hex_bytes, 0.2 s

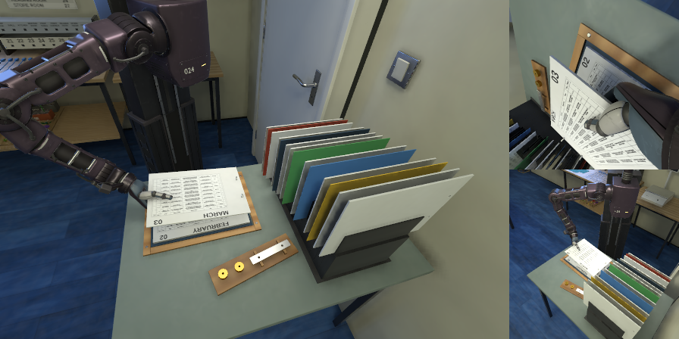R -227 579 450, 100 -7 1, 7 97 -21, 0, tips 12 33 105, 16 46 106, 4 45 105, -10 41 102, -23 42 92. Base. Camera 660, 4 70 72, 100 -6 0

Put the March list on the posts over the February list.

7FA8437EE7C6803807FFF7F87DF80C80082280C800800800800800800800800800800800800
